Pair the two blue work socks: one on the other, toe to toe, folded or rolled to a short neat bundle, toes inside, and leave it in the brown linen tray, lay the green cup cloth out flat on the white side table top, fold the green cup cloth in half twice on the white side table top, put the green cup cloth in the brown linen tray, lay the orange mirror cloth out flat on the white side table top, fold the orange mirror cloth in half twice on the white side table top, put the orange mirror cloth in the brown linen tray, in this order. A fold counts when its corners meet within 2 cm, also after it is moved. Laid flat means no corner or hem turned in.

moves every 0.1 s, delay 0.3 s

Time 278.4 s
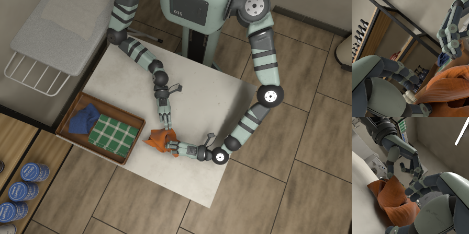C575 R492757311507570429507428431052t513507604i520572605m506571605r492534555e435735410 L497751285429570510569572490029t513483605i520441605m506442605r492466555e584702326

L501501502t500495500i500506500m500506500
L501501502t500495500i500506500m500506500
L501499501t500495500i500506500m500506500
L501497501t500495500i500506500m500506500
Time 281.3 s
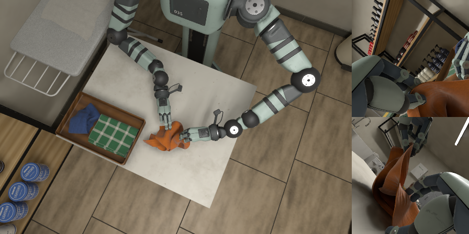C575 R492757312507570429507428431052t513507604i520572605m506571605r492534555e435735410 L508737294434574488573567513000t513470605i522460605m505459607r492464547e611690336

hold
hold
hold
L499499501500500499500
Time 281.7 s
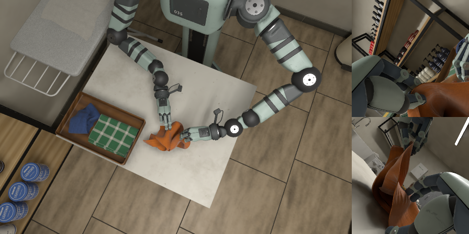C575 R492757311507570429507428431052t513507604i520572605m506571605r492534555e435735410 L508737294434574488573567513000t513470605i522460605m505459607r492464547e611690336

R499500502499501500500 L501499501500499499500
R500499505499502500500 L507497501500497499500
R500499508500504500500 L514496500500495499500
R500498510500505500500 L519494500500494499500
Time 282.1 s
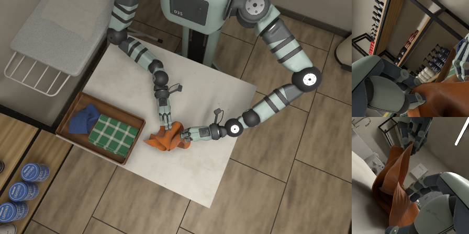C575 R492757311507570429507428431052t513507604i520572605m506571605r492534555e435735410 L508737294434574488573567513000t513470605i522460605m505459607r492464547e612690336

R500499511500505500500 L520494500500494499500
R499498510500505500500 L520494500500493499500
R499499510500506500500 L519494500501493499500
R499499509500505500500 L517495500501494499500
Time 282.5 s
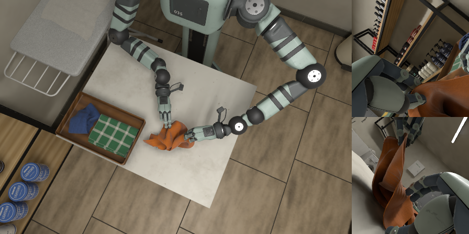C575 R492756314503569428503428431052t513507604i520572605m505571605r492534555e437737412 L514736293436575483573566519000t513470605i522460605m505459607r492464547e617687340

R500499508500504500500 L514496500500496499500
R499499505 L508497500500498499500
hold
hold
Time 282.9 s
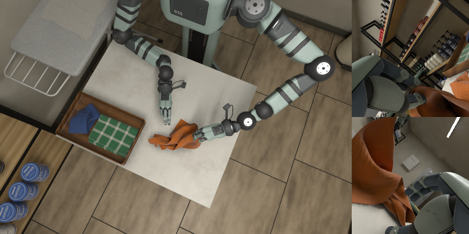C575 R491756318498570428498428430052t513507604i520572605m506571605r492534555e441739413 L522734292439576478572565526000t513470605i522460605m505459607r492464547e622684345

hold
hold
hold
hold
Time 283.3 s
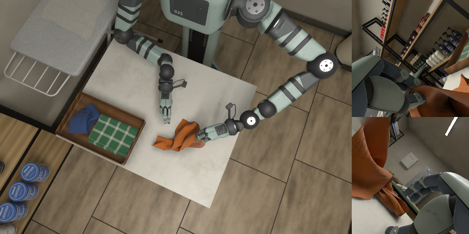C575 R491756318497570428497428431052t513507604i520572605m506571605r492534555e441739413 L524733292440577478572564527000t513470605i522460605m505459607r492464547e622684345

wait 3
R509499508
R519499514
R528499516e525511505
R532500514500501500500e530509499
R533501507500502500500e531503487
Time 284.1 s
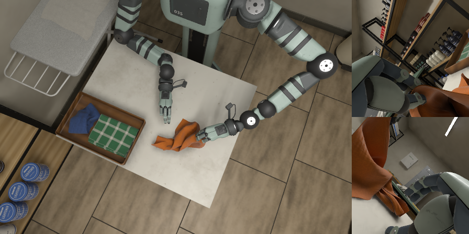C575 R494756320497570428497428431052t513507604i520572605m505571605r492534555e444741414 L523733292440577478572564527000t513470605i522460605m505459607r492464547e622684345

R532501500500502500500e530499479
R527501496500502500500e528498482 L499500501
R521501496e524499488
R512500499500501500500
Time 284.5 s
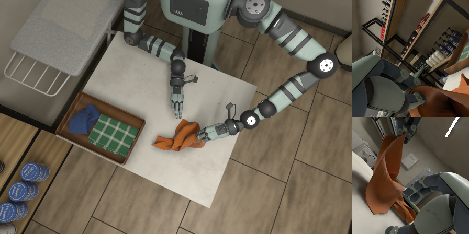C575 R507756324496569428496428431052t513507604i520572605m505571605r492534555e456743410 L524733292440577478572564527000t513470605i522460605m505459607r492464547e622684345

hold
hold
hold
hold
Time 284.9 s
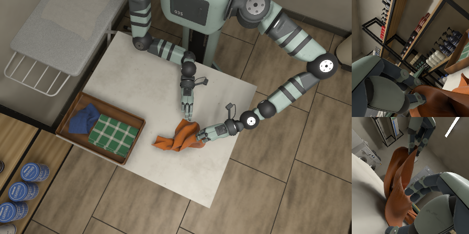C575 R514757322495570428495428431052t513507604i520572605m505571605r492534555e463742407 L524733292440577478572564527000t513470605i522460605m505459607r492464547e622684345

hold
L498492501
L497484501
L496480500
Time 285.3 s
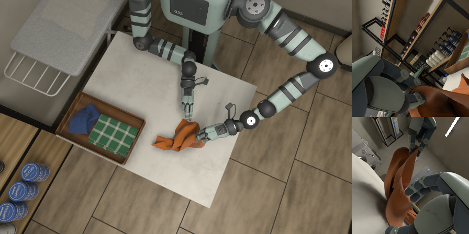C575 R514757323495570428495428431052t513507604i520572605m505571605r492534555e462742407 L524733292440577478572564527000t513470605i522460605m505459607r492464547e622684345

L497483500
L498489500
hold
hold
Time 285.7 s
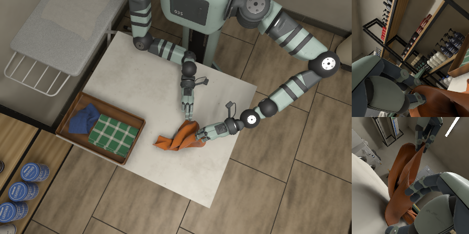C575 R514757323495570428495428431052t513507604i520572605m505571605r492534555e462742407 L522727292440577478572564527000t513470605i522460605m505459607r492464547e623682346

hold
L499499502
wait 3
R496497503500499500500t499504500i500497500m500497500 L497494501500498499500
R491494505500498500500t499506500i500495500m500495500 L494488501500497499500
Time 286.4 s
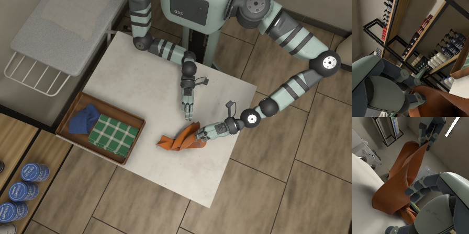C575 R514757323495570428495428431052t513507604i520572605m505571605r492534555e462742407 L522726292440577478572564527000t513470605i522460605m505459607r492464547e623682346

R487492507500496500500i500495500m500495500 L490483500501495498500
R484490508499495500500t500505500i500498500m500498500 L489480500501494498500
R483489508499495500500t500501500i500499500m500499500 L488478500501494498500
R482489509500495500500t500503500i500498500m500498500 L488477500501494498500
R478486510501493500500t501508499i500495500m500495499r500500498 L486474499502492497500
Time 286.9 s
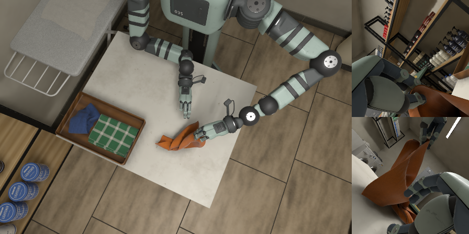C575 R511755324498570428498428430042t512512604i520567605m505567605r492534555e454741408 L520721291443578475571563531000t513470605i522460605m505459607r492464547e623680345

R472483511501492500500t500499500i500499500m500499500r500500501 L483469499502491496500e489496488
R466481511501491500500m500501500r500500501 L479466499503490496500
R463479511502491500500r500500501 L479465499503489496500
R461478511503491500500 L480463498502489497500
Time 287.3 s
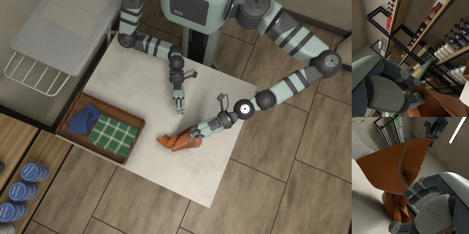C575 R503749328504570429504429430034t513517604i520564605m505564605r492534554e438736409 L515711290448581471570559540000t513470605i522460605m505459607r492464547e620678342

R461478511504490500500 L481464499502490497500
R460477510504490500500 L482466499503490496500
R459476509504490501500 L482465499503490496500
R458477507505491501500 L483468499502490497500
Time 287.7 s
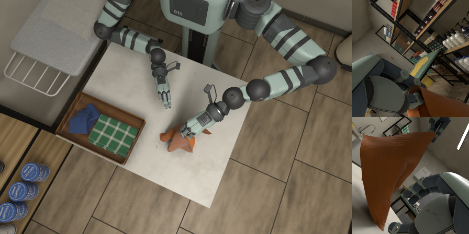C575 R487741332513572432514431429040t512513604i520565605m505565605r492534556e414719414 L506697289457584467565554553000t513469605i522460605m505459607r492464547e610672333

R457477506506491502500 L484470499502491497500
R458478505506491502500e483453537 L485473499502492497500e464476489
R460479505507492502500 L487474499502492497500
R463481504507493502500 L489477499502493498500
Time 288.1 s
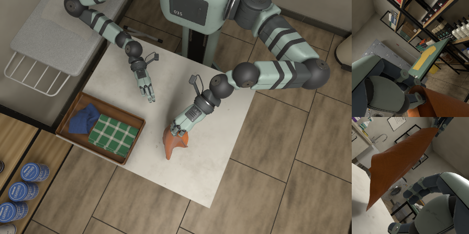C575 R470731335520577439525436427040t512513604i520565605m505565605r492534556e397693427 L499683288465587465559550563000t513469605i522460605m505459607r492464547e596660326

R469482503505493502500 L490480499502494498500
R474485502504494502500 L492484499502495498500e480477503
R478488502504495502500 L493486500501495498500e483479504
R480489502503496501500 L495486500501496499500e485481505
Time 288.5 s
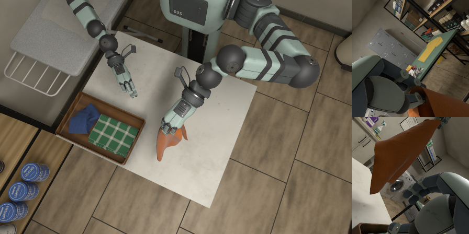C575 R454723337524582449535443425040t512513604i520565605m505565605r492534556e395680439 L493673287472589464554546571000t513469605i522460605m505459607r492464547e584650325

R482489502502496501500 L495488500501496499500e487484505
R486491502502497501500 L496490500e489487504
R491494501502498501500 L498493500500498499500e493491503
R496496500 L500496500e496495502
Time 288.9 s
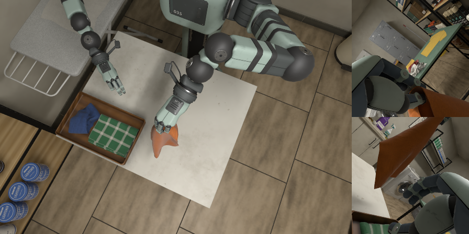C575 R444718338526585454541447426040t512513604i520565605m505565605r492534556e395677443 L490667287476590465550543575000t513469605i522460605m505459607r492464547e578642327

hold
hold
L502499501
hold
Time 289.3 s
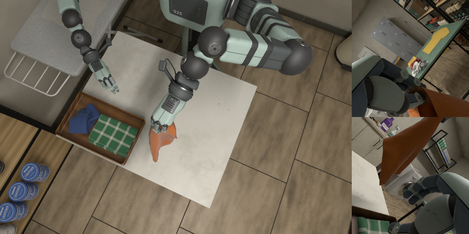C575 R440716339526586457544450426040t512513604i520565605m505565605r492534556e395676444 L489665287478591464549542577000t513469605i522460605m505459607r492464547e576639328

hold
R502500501 L502499501
L503500501
R502500500
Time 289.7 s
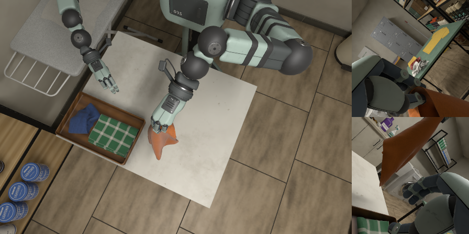C575 R440716339526586457544450426040t512513604i520565605m505565605r492534556e395676444 L489664287478591464549542577000t513469605i522460605m505459607r492464547e576639328

hold
L502499501
hold
hold
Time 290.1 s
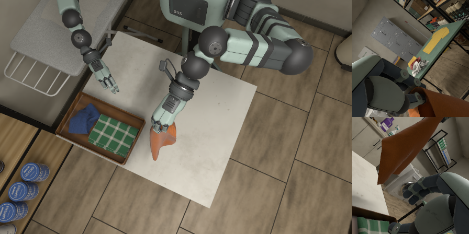C575 R441716339526586457544450426040t512513604i520565605m505565605r492534556e395676443 L489665287478591464549542577000t513469605i522460605m505459607r492464547e576639328

B496503500
B488509500
B476517500
L507497503500500501500 B465524500
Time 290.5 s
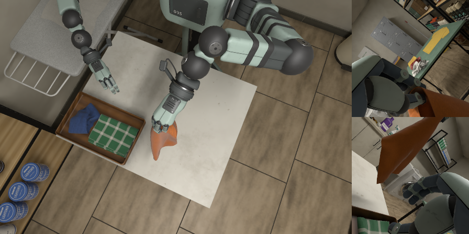C575 R441716339526586457544450426040t512513604i520565605m505565605r492534556e395676444 L489664287478591464549542577000t513469605i522460605m505459607r492464547e577639328

B456530501
L505498504 B450535501
B447537500
B448537500
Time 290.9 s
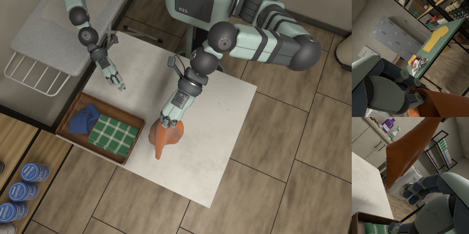C575 R452717345526586457544450426040t512513604i520565605m505565605r492534556e409676452 L500665293478591465549542577000t513469605i522460605m505459607r492464547e592639337

B451534500
B456530501
B464525500
B475518500
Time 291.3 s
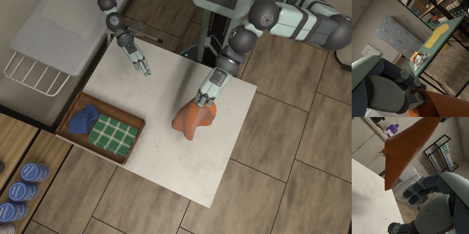C575 R476716359526586457544450426040t512513604i520565605m505565605r492534556e432676465 L525664308478591464548542577000t513469605i522460605m505459607r492464547e614639350

B486510500
R497501499500500500500
hold
hold
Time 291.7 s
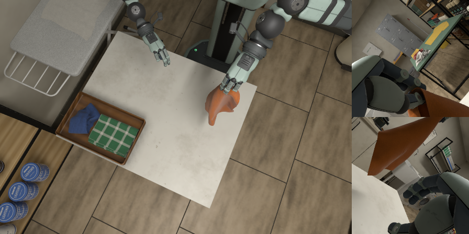C575 R491716368526586457544450426040t512513604i520565605m505565605r492534556e444676472 L540664317477591464548542577000t513469605i522460605m505459607r492464547e626639358

R501499502
hold
hold
hold
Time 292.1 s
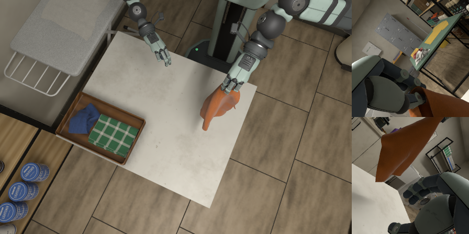C575 R489717367526586457544450426040t512513604i520565605m505565605r492534556e444676473 L538665315478591465549542577000t513469605i522460605m505459607r492464547e626639358

hold
hold
hold
hold
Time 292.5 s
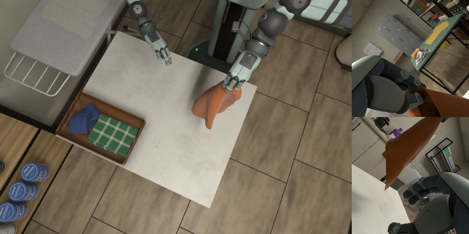C575 R490716368526586457544450426040t512513604i520565605m505565605r492534556e444676473 L539664316478591464548542577000t513469605i522460605m505459607r492464547e626639358

hold
hold
hold
hold
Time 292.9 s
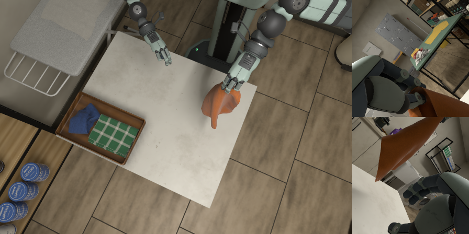C575 R490716368526586457544450426040t512513604i520565605m505565605r492534556e444676473 L539665316478591464548542577000t513469605i522460605m505459607r492464547e626639358

hold
hold
hold
hold
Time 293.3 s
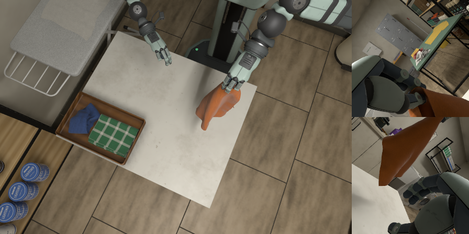C575 R490716368526586457544450426040t512513604i520565605m505565605r492534556e444676473 L539665316478591464548542577000t513469605i522460605m505459607r492464547e626639358

hold
hold
hold
hold
